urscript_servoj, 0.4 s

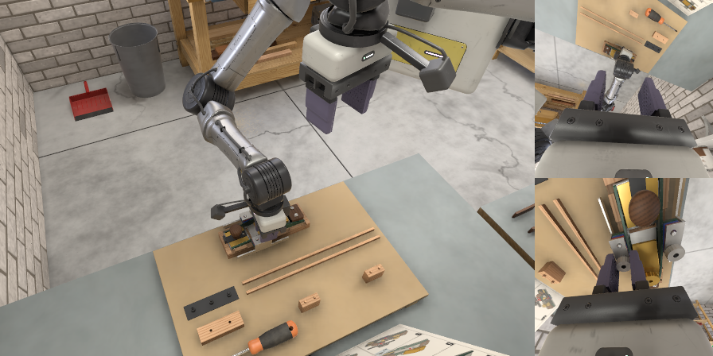R joints 33 29 -58 109 43 -100 99, 414 -122 86, 0 0 -100, -62 -78 0, 20. L joints 118 17 -95 101 117 -89 -29, 439 -1 502, 0 0 -100, 93 -36 0, 52. Torso joints 464. Base. Camera 807 115 808, -56 -33 -76, -52 86 0
servoj([0.5682, 0.5078, -1.0145, 1.8974, 0.7508, -1.7509, 1.7348]) # right
rq_move(199) # right
servoj([2.0570, 0.3044, -1.6640, 1.7626, 2.0342, -1.5448, -0.5097]) # left
rq_move(114) # left
set_torso([0.464])
set_base([0.000, 0.000, 0.0000])

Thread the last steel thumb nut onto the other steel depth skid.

servoj([0.4400, 0.4168, -0.8366, 1.8899, 0.6196, -1.8503, 2.3616]) # right
rq_move(159) # right
